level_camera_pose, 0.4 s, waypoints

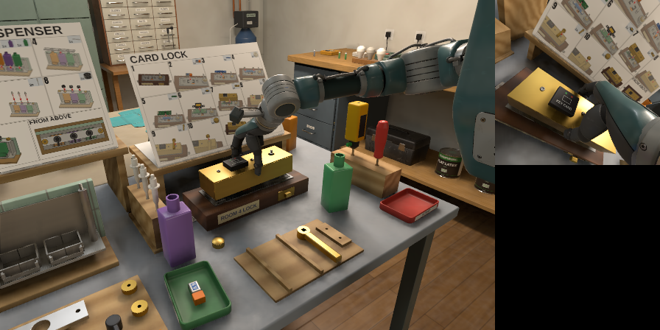R -4 382 795, 0 100 0, -56 0 83, 72, tips 15 5 125, 24 92 126, 6 92 125, -10 42 56, -22 42 51. Camera 1288, -1 44 90, 100 1 0
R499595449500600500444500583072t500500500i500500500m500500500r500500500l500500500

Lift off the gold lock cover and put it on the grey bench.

R500573447500600500444500583057t502537494i499481499m499480497r500499501l501499501
